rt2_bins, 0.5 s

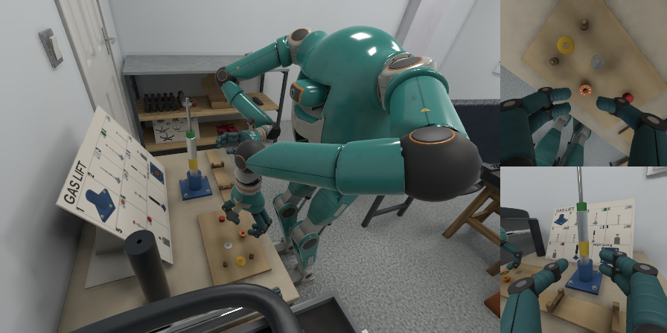R 402 -52 128, 94 35 2, 35 -94 -1, 45, tips 0 -31 145, 12 31 147, -12 31 147. L 425 240 52, 0 0 -100, 65 -76 0, 33, tips 0 25 130, 12 -24 131, -12 -24 131. Base. Camera 583 610 559, -32 -74 -60, -94 34 7

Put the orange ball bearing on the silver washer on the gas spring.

0 128 128 128 128 128 128 163 128 128 128 128 128 128 128 128 128 129 127 109 128 128 128 190 128 128 128 128 128 128 128 128 128 128 128 128
